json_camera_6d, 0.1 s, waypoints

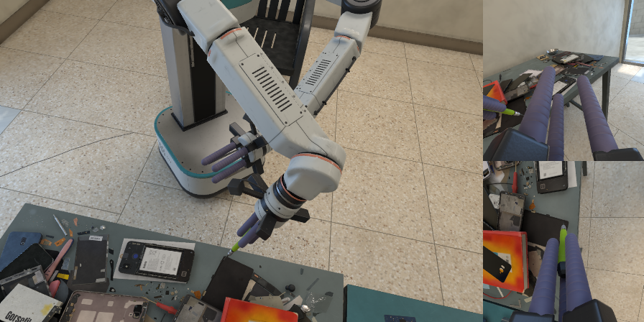R 8 164 700, -49 65 59, -53 -75 39, 13. L -64 19 743, -78 47 -41, -62 -66 42, 38. Camera 1513, 6 -59 -80
{"right": {"position": [0.008, 0.164, 0.700], "rotation": [-0.697, 0.117, -0.707, -0.525, -0.755, 0.393], "gripper": 0.013}, "left": {"position": [-0.064, 0.019, 0.743], "rotation": [0.074, -0.578, -0.813, -0.620, -0.665, 0.417], "gripper": 0.038}}

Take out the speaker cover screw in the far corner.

{"right": {"position": [0.007, 0.158, 0.694], "rotation": [-0.698, 0.123, -0.705, -0.525, -0.757, 0.388], "gripper": 0.000}, "left": {"position": [-0.065, 0.018, 0.742], "rotation": [0.074, -0.581, -0.811, -0.620, -0.664, 0.418], "gripper": 0.038}}
